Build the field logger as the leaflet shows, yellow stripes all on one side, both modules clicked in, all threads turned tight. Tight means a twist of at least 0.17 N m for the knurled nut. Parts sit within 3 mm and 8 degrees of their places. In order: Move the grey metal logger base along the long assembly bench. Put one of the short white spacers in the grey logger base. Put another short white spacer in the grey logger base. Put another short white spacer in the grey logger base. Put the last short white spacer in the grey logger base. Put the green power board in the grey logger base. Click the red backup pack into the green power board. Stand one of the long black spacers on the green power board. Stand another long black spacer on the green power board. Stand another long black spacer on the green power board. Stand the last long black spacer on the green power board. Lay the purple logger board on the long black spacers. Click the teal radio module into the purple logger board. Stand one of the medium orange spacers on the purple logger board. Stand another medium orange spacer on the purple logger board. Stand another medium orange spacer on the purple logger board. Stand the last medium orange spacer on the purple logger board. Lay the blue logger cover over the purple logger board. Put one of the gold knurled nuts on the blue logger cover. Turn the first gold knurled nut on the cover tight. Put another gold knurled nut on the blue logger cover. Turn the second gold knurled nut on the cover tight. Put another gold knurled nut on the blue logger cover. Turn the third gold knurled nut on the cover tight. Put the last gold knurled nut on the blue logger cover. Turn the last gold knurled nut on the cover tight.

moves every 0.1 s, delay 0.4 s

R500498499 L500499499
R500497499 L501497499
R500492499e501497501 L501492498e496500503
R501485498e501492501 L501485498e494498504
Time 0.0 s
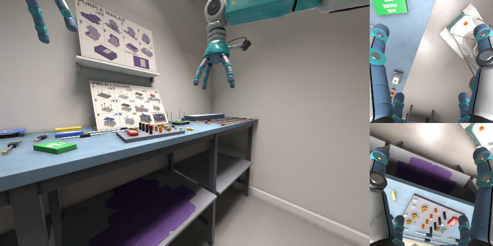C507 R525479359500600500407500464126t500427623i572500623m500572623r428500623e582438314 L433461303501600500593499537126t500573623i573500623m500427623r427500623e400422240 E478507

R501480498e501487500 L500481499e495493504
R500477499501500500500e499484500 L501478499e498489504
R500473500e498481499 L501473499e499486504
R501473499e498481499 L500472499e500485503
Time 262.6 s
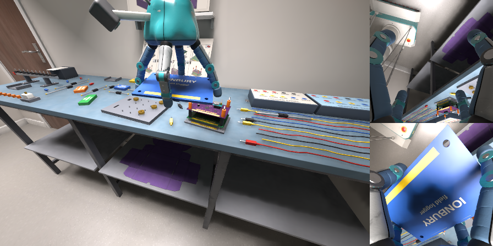C534 R495520309500600500520500598078t500451623i576500621m500543622r421500620e567465298 L386514285523597507415517550117t500565623i565500623m500435623r436500623e356445214 E500534

B532486483
R499498498 L499498497 B522485494
B512483507
hold
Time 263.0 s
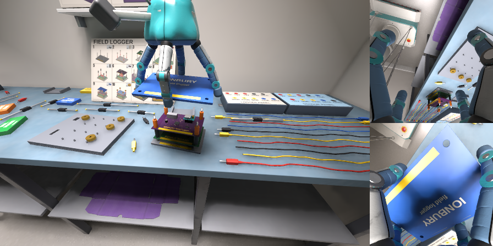C534 R495520309500600500520500598078t500451623i576500621m500543622r421500620e567465298 L386514285523597506415517550117t500565623i565500623m500435623r436500623e356445213 E500534

L500498495
hold
hold
hold
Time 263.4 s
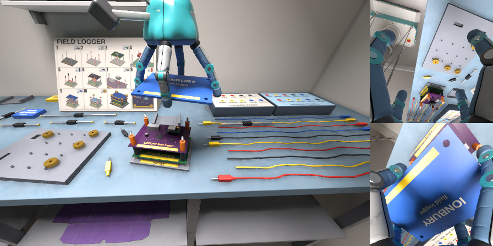C535 R494520309500600499520501598078t500451623i576500621m500543622r421500620e567465297 L386514284523597506415517550117t500565623i565500623m500435623r435500623e356444212 E500534

hold
hold
hold
hold
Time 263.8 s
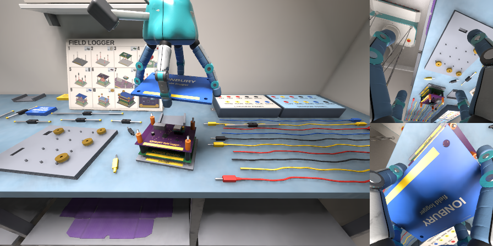C534 R494520309500600500520500598078t500451623i576500621m500543622r421500620e567465298 L386514284523597507415517550117t500565623i565500623m500435623r435500623e356445213 E500534

R490499504493500499500 B500500500
R481501507487500498500
R484508505490500499500
R492515502496500500500
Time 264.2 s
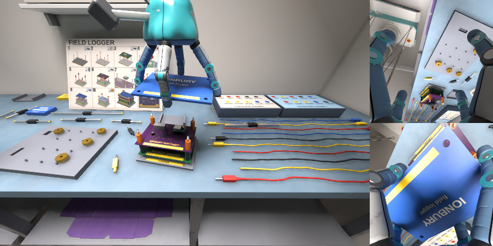C534 R494520309500600500520500598078t500451623i576500621m500543622r421500620e567465298 L386514284523597507415517550117t500565623i565500623m500435623r435500623e356445213 E500534

R499519501
R500520500
R499519499500500500500
R499519499
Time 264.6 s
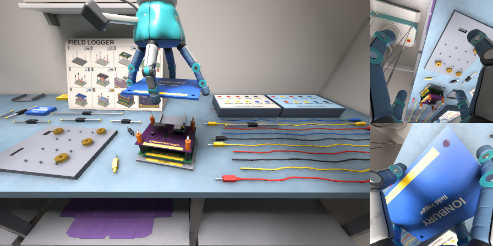C534 R489522311502599487520512597078t500451623i576500621m500543622r421500620e559468297 L386514284523597507415517550117t500565623i565500623m500435623r435500623e356445213 E500534

R500519499
R500516499
R500509499
hold
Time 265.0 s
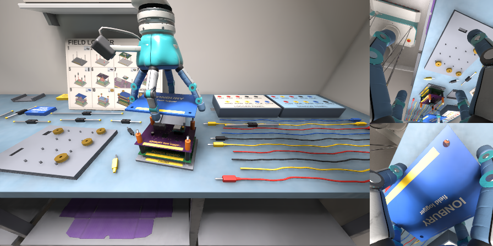C534 R488531311502599486520513597078t500451623i576500621m500543622r421500620e557473297 L386514284523597507415517550117t500565623i565500623m500435623r435500623e356445213 E500534

hold
hold
R499503501499500500500
R498508501
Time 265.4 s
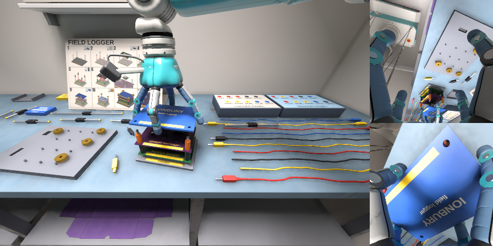C534 R488538311502599486520513597078t500451623i576500621m500543622r421500620e557477296 L386514284523597507415517550117t500565623i565500623m500435623r435500623e356445213 E500534

R498510500499500501500 L500499499
R499509499
R500507499
R500506500
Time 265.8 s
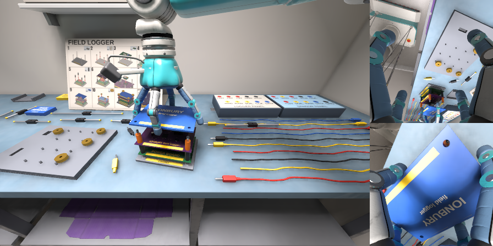C534 R488539311502599485520514597078t500451623i576500621m500543622r421500620e556477296 L386514284523597507415517550117t500565623i565500623m500435623r435500623e356445213 E500534

R500506500
R501505499
R501503499
hold
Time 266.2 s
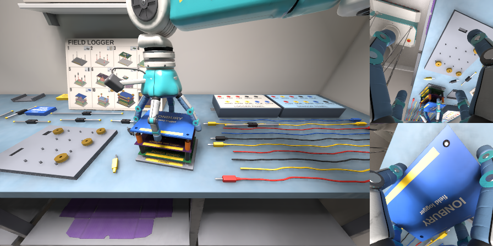C534 R488543311501599484520515597078t500451623i576500621m500543622r421500620e555480296 L386514284523597507415517550117t500565623i565500623m500435623r435500623e356445213 E500534

hold
hold
hold
Rt500512498m500487499r503500501
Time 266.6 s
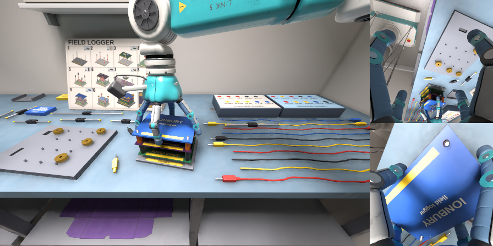C534 R488546312501599485520515597077t500452623i576500621m500542622r421500620e555481296 L386514284523597507415517550117t500565623i565500623m500435623r435500623e356445213 E500534

Rt500504500m500495500r501500500
Rt500499500m500501500r499500500
Rt500498500m500502500r500500501
Rt500497500m500503500r501500501
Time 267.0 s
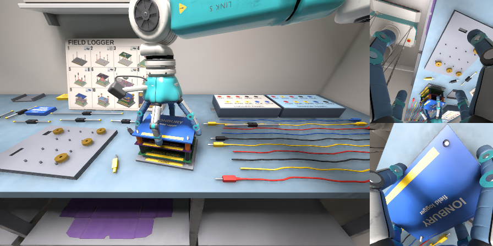C534 R488546312501599485520515597077t500452623i576500621m500542622r421500620e555481296 L386514284523597507415517550117t500565623i565500623m500435623r435500623e356445213 E500534

Rt500497500m500503500r501500500
Rt500487500i509500495m500518500r494500496
Rt500485500i512500494m500523500r491500494
Rt500489500i515500491m500519500r488500492
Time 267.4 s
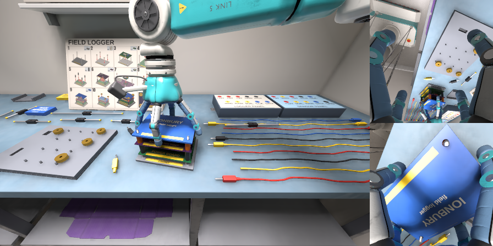C534 R488546312501599485520515597082t500449623i576500621m500544622r419500620e555481296 L386514284523597507415517550117t500565623i565500623m500435623r435500623e356445213 E500534

Rt500497500m500509500r489500492
Ri509500494m500501500
Rm500498500r495500496
Ri505500496
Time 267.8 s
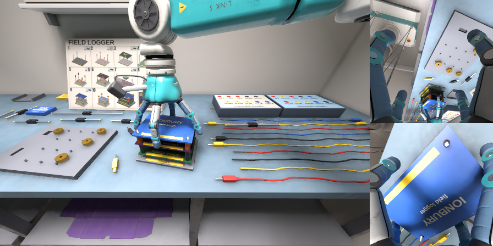C534 R488546312501599485520515597105t500438623i581500619m500557623r416500617e555481296 L386514284523597507415517550117t500565623i565500623m500435623r435500623e356445213 E500534

Rm500499500
Rr499500499
hold
hold
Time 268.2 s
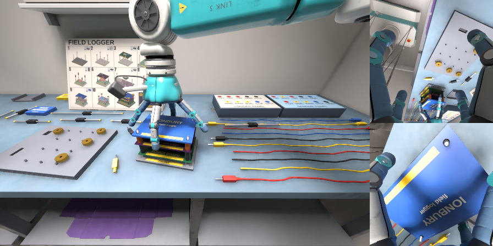C534 R488546312501599485520515597117t500435623i594500611m500566623r406500610e555481296 L386514284523597507415517550117t500565623i565500623m500435623r435500623e356445213 E500534

R500485499503500500500 L502499507501507501500t500491500i492500500m500508500r508500500
R502471499507500500500 L505499515501515502500t500487500i488500500m500512500r512500500
R509462501510502501500 L506499521502521503500i488500500m500512500r512500500
R515459501511507501500 L508498525502526504500t500493500i488500500m500512500r511500500
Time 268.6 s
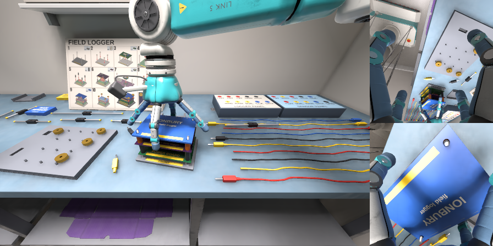C534 R488546312501599485520515597116t500435623i596500609m500565623r404500609e555481296 L386514284523597507415517550117t500565623i565500623m500435623r435500623e356445213 E500534

R519467502507522500500 L509498527502528505500t500496500i488500500m500512500r512500500
R521479503502538500500 L508499527503528504500t500497500i488500500m500512500r512500500
R524488504500545500500 L508499527503528504500t500495500i488500500m500512500r512500500
R527491504500547500500 L509499527503528504500t500493500i488500500m500512500r512500500
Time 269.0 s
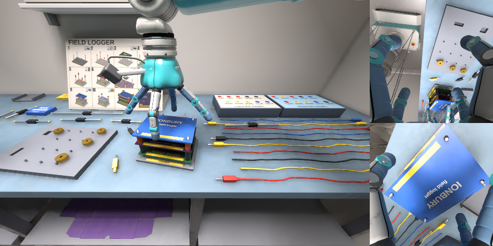C534 R489536312500600494521506598116t500435623i596500609m500565623r404500609e560474297 L388514290522598504426514566096t500554623i555500623m500445623r445500623e355445221 E500534

R529492504500547500500 L509498527503528504500t500491500i488500500m500512500r512500500
R531493505500547500500 L508498527502528505500t500491500i488500500m500512500r512500500e511500533
R531494505500547500500 L508499527502528505500t500489500i489500500m500511500r512500500
R531495505500546500500 L509499527503528504500t500488500i495500500m500505500r506500500
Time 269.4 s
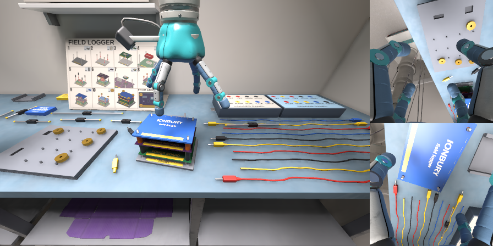C534 R499526314500600500565500576116t500435623i596500609m500565623r404500609e570468298 L391514302516599499460507591079t500550623i542500623m500458623r458500623e357446237 E500534

R532495505500547500500 L508501525503528504500t500487500i495500500m500505500r505500500
R532494504500547501500 L507503522503528504500t500497499i497500499m500503499r503500499
R531494504500547501500 L507506519502524504500t500496498i490500497m500510497r509500497
R531494505500547500500 L505511515502519503500t500498500i499500500m500501500r501500500
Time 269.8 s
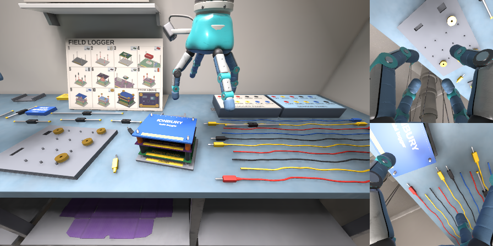C534 R512523316500600500599500515116t500435623i596500609m500565623r404500609e583466297 L395514315508600497502503600055t500539624i529500623m500471623r471500623e361446251 E500534

R531494505500546500500 L503519510501511501500t500494499i495500499m500505499r505500499
R531494505500546500500 L501527506t500491498i493500497m500507497r507500497
R531494505500547500500 L501530502t500499501i502500501m500498501r498500501
R531494505500547500500 L500530500t500500501r495500501e502511506
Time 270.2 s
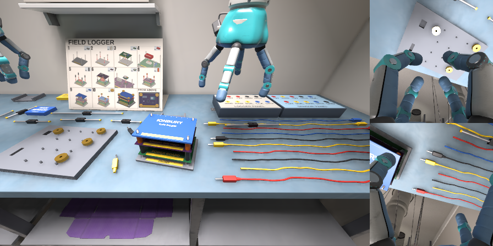C534 R526521319499600500584501446116t500435623i596500609m500565623r404500609e595465293 L398516325501600499541501591040t500530623i524500623m500476623r477500623e366449262 E500534

R531494505500546500500 L500530499e503511507
R531494505500546500500 L500530498e503512507
R532494505500544501500 L500527498i502500500
R535494505499538503500 L500522499m500499500
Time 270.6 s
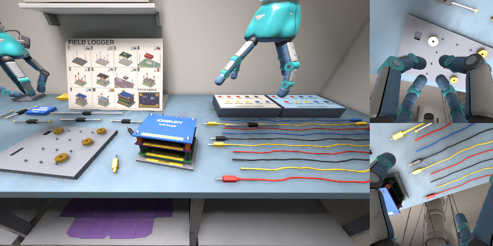C534 R540519321500600500529500404116t500435623i596500609m500565623r404500609e606463289 L399527329500600499550501587027t500522622i518500621m500482621r482500621e368454266 E500534

R540493506498523506500 L500512499
R543493507498508509500
R537493506498500509500
R527494504499499507500
